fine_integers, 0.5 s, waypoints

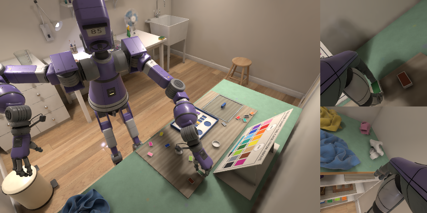R 312 -451 187, 0 0 -100, 91 -43 0, 96, tips 15 -12 123, 21 106 124, 4 106 125, -13 107 122. L 680 208 36, 0 0 -100, -97 -23 0, 14, tips 15 -26 124, 15 -67 125, 7 -44 71, -10 -40 63. Base. Camera 967 -173 854, -66 37 -65, 51 86 -3
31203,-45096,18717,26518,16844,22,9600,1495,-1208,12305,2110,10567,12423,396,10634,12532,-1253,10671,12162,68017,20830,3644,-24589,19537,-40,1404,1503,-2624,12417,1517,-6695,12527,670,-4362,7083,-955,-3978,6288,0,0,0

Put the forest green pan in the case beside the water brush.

31177,-45092,18748,26517,16842,22,9600,1492,-1200,12307,2112,10562,12425,393,10631,12533,-1256,10666,12164,62032,24205,7043,-24642,19469,-90,0,1499,-3400,12245,1608,-6022,12374,677,-4370,6535,-955,-4032,5886,3,4,4
